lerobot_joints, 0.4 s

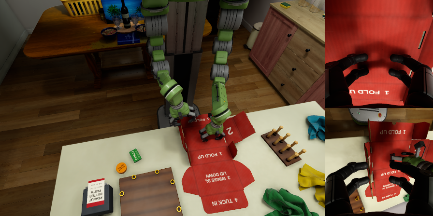R joints -3 -16 80 56 128 160 31, 482 -104 167, 1 29 -96, -1 96 29, 43, tips 19 -29 131, 18 30 131, -18 30 130, -18 -30 130. L joints -17 -1 49 51 43 -121 -30, 515 59 0, 1 -2 -100, -2 100 -2, 44, tips 18 30 130, 18 -30 130, -18 -30 130, -18 30 130. Torso joints 706. Base. Camera 968 -259 929, -61 5 -79, 12 99 -3
{"right_j1.pos": -3.2, "right_j2.pos": -16.2, "right_j3.pos": 79.8, "right_j4.pos": 55.7, "right_j5.pos": 128.3, "right_j6.pos": 159.6, "right_j7.pos": 31.2, "right_grip.pos": 34, "right_thumb_x.pos": 18.8, "right_thumb_y.pos": -29.1, "right_thumb_z.pos": 130.6, "right_index_x.pos": 18.4, "right_index_y.pos": 30.1, "right_index_z.pos": 130.8, "right_middle_x.pos": -18.4, "right_middle_y.pos": 30.2, "right_middle_z.pos": 130.4, "right_ring_x.pos": -18.4, "right_ring_y.pos": -29.8, "right_ring_z.pos": 130.1, "left_j1.pos": -17.0, "left_j2.pos": -0.6, "left_j3.pos": 48.6, "left_j4.pos": 50.8, "left_j5.pos": 42.6, "left_j6.pos": -121.4, "left_j7.pos": -30.2, "left_grip.pos": 35, "left_thumb_x.pos": 18.5, "left_thumb_y.pos": 29.9, "left_thumb_z.pos": 130.2, "left_index_x.pos": 18.4, "left_index_y.pos": -29.7, "left_index_z.pos": 130.4, "left_middle_x.pos": -18.4, "left_middle_y.pos": -30.3, "left_middle_z.pos": 130.4, "left_ring_x.pos": -18.4, "left_ring_y.pos": 30.3, "left_ring_z.pos": 130.1, "t1.pos": 706.2, "forward.pos": 0.0, "left.pos": 0.0, "turn_left.pos": 0.0}

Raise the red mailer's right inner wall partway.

{"right_j1.pos": -9.7, "right_j2.pos": -33.2, "right_j3.pos": 77.5, "right_j4.pos": 72.4, "right_j5.pos": 135.5, "right_j6.pos": 149.8, "right_j7.pos": 44.7, "right_grip.pos": 34, "right_thumb_x.pos": 17.8, "right_thumb_y.pos": -29.1, "right_thumb_z.pos": 130.6, "right_index_x.pos": 18.4, "right_index_y.pos": 29.8, "right_index_z.pos": 131.0, "right_middle_x.pos": -18.4, "right_middle_y.pos": 29.6, "right_middle_z.pos": 131.2, "right_ring_x.pos": -18.4, "right_ring_y.pos": -28.9, "right_ring_z.pos": 130.7, "left_j1.pos": -16.4, "left_j2.pos": -1.3, "left_j3.pos": 49.9, "left_j4.pos": 47.4, "left_j5.pos": 41.9, "left_j6.pos": -118.1, "left_j7.pos": -32.8, "left_grip.pos": 41, "left_thumb_x.pos": 18.4, "left_thumb_y.pos": 31.2, "left_thumb_z.pos": 132.9, "left_index_x.pos": 18.4, "left_index_y.pos": -35.8, "left_index_z.pos": 133.4, "left_middle_x.pos": -18.4, "left_middle_y.pos": -29.9, "left_middle_z.pos": 130.9, "left_ring_x.pos": -18.4, "left_ring_y.pos": 42.3, "left_ring_z.pos": 137.0, "t1.pos": 701.2, "forward.pos": 0.0, "left.pos": 0.0, "turn_left.pos": 0.0}
